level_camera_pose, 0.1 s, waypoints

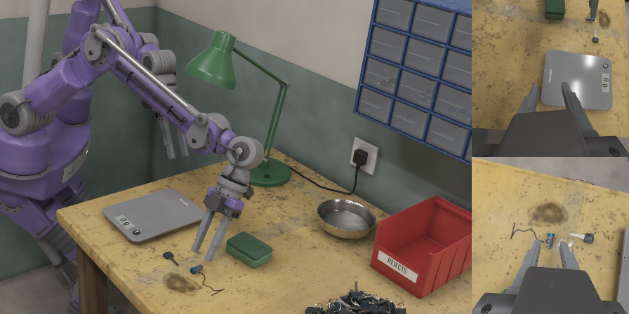R -5 776 1070, -32 88 -35, -73 0 68, 32. L -91 688 1365, 28 85 -44, -64 -17 -75, 38. Camera 824, 4 45 89, 100 -9 0
R499694517468588465427500568032 L477672591528585456436483425038

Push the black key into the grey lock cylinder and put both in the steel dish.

R497697518468588465427500568032
